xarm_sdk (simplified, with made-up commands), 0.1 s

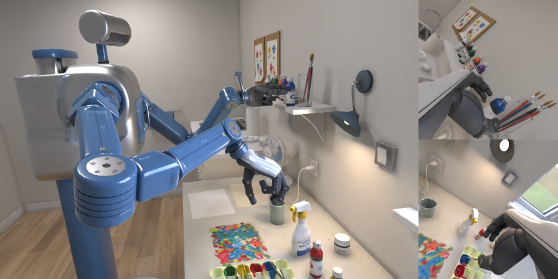R 611 -357 299, 0 1 -100, 100 -10 0, 49, tips 21 31 177, 33 101 178, 9 102 178, -14 57 94, -30 56 85. L 855 108 614, 93 -36 -4, -36 -93 0, 66, tips 21 -23 176, 34 -110 178, 9 -111 178, -14 -57 94, -30 -55 85. Camera 363 -1206 754, 8 96 -26, 99 -10 -7
right.set_servo_cartesian([611.2, -356.6, 298.6, 179.9, -0.3, 84.5])
right.set_gripper_position(307)
right.move_thumb(20.7, 31.0, 176.8)
right.move_index(33.3, 101.2, 178.4)
right.move_middle(8.9, 101.7, 177.7)
right.move_ring(-13.8, 57.2, 93.8)
right.move_little(-30.4, 55.7, 84.8)
left.set_servo_cartesian([855.0, 107.6, 613.7, -175.1, -87.7, -25.9])
left.set_gripper_position(413)
left.move_thumb(21.3, -22.8, 176.4)
left.move_index(33.8, -110.0, 178.2)
left.move_middle(9.2, -110.6, 177.6)
left.move_ring(-14.0, -56.8, 94.0)
left.move_little(-30.0, -55.4, 84.6)

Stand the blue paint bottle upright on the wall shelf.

right.set_servo_cartesian([610.9, -356.5, 298.9, 179.9, -0.3, 84.5])
right.move_thumb(20.8, 31.0, 176.8)
right.move_index(33.3, 101.6, 177.9)
right.move_middle(8.8, 102.3, 177.8)
right.move_ring(-13.8, 57.5, 93.1)
right.move_little(-30.2, 55.7, 85.0)
left.set_servo_cartesian([817.7, 118.3, 618.1, -174.2, -87.7, -26.8])
left.move_thumb(21.5, -23.5, 176.3)
left.move_index(33.8, -110.4, 178.1)
left.move_middle(9.2, -111.3, 177.4)
left.move_ring(-14.1, -57.0, 93.3)
left.move_little(-30.1, -55.8, 83.9)
